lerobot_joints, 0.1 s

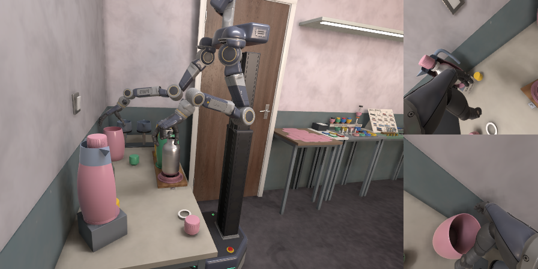R joints -3 43 33 42 -6 -47 -26, 666 -269 236, -2 1 -100, 100 1 -2, 96, tips 15 -26 115, 21 120 115, 4 121 117, -12 121 112, -28 117 92. L joints -28 -16 49 116 23 -69 -17, 380 304 312, 0 0 -100, -100 -1 0, 64, tips 15 -7 124, 24 -86 125, 7 -86 125, -10 -40 66, -21 -39 60. Torso joints 829. Base. Camera 492 1215 635, -27 -92 -29, -96 26 8
{"right_j1.pos": -3.4, "right_j2.pos": 42.9, "right_j3.pos": 32.6, "right_j4.pos": 41.6, "right_j5.pos": -6.3, "right_j6.pos": -46.9, "right_j7.pos": -25.7, "right_grip.pos": 100, "right_thumb_x.pos": 15.3, "right_thumb_y.pos": -26.2, "right_thumb_z.pos": 115.0, "right_index_x.pos": 20.9, "right_index_y.pos": 120.0, "right_index_z.pos": 115.4, "right_middle_x.pos": 4.2, "right_middle_y.pos": 120.7, "right_middle_z.pos": 117.0, "right_ring_x.pos": -12.0, "right_ring_y.pos": 120.8, "right_ring_z.pos": 112.4, "right_little_x.pos": -28.2, "right_little_y.pos": 117.0, "right_little_z.pos": 92.2, "left_j1.pos": -28.3, "left_j2.pos": -15.8, "left_j3.pos": 49.2, "left_j4.pos": 115.8, "left_j5.pos": 22.5, "left_j6.pos": -69.5, "left_j7.pos": -16.9, "left_grip.pos": 67, "left_thumb_x.pos": 14.9, "left_thumb_y.pos": -7.2, "left_thumb_z.pos": 124.1, "left_index_x.pos": 24.3, "left_index_y.pos": -86.3, "left_index_z.pos": 125.4, "left_middle_x.pos": 6.5, "left_middle_y.pos": -85.9, "left_middle_z.pos": 125.1, "left_ring_x.pos": -9.6, "left_ring_y.pos": -39.9, "left_ring_z.pos": 66.0, "left_little_x.pos": -21.5, "left_little_y.pos": -39.0, "left_little_z.pos": 59.6, "t1.pos": 829.0, "forward.pos": 0.0, "left.pos": 0.0, "turn_left.pos": 0.0}

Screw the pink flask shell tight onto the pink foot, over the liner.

{"right_j1.pos": -3.2, "right_j2.pos": 42.6, "right_j3.pos": 32.6, "right_j4.pos": 41.2, "right_j5.pos": -5.9, "right_j6.pos": -45.5, "right_j7.pos": -26.0, "right_grip.pos": 100, "right_thumb_x.pos": 15.0, "right_thumb_y.pos": -26.9, "right_thumb_z.pos": 115.0, "right_index_x.pos": 21.6, "right_index_y.pos": 119.4, "right_index_z.pos": 115.4, "right_middle_x.pos": 4.2, "right_middle_y.pos": 120.7, "right_middle_z.pos": 117.2, "right_ring_x.pos": -12.1, "right_ring_y.pos": 121.2, "right_ring_z.pos": 112.2, "right_little_x.pos": -28.4, "right_little_y.pos": 118.2, "right_little_z.pos": 91.9, "left_j1.pos": -28.2, "left_j2.pos": -15.8, "left_j3.pos": 49.2, "left_j4.pos": 115.8, "left_j5.pos": 22.6, "left_j6.pos": -69.5, "left_j7.pos": -16.9, "left_grip.pos": 67, "left_thumb_x.pos": 15.0, "left_thumb_y.pos": -7.0, "left_thumb_z.pos": 124.1, "left_index_x.pos": 24.2, "left_index_y.pos": -86.5, "left_index_z.pos": 125.4, "left_middle_x.pos": 6.5, "left_middle_y.pos": -85.3, "left_middle_z.pos": 125.1, "left_ring_x.pos": -9.6, "left_ring_y.pos": -39.8, "left_ring_z.pos": 66.0, "left_little_x.pos": -21.3, "left_little_y.pos": -39.0, "left_little_z.pos": 59.7, "t1.pos": 829.0, "forward.pos": 0.0, "left.pos": 0.0, "turn_left.pos": 0.0}
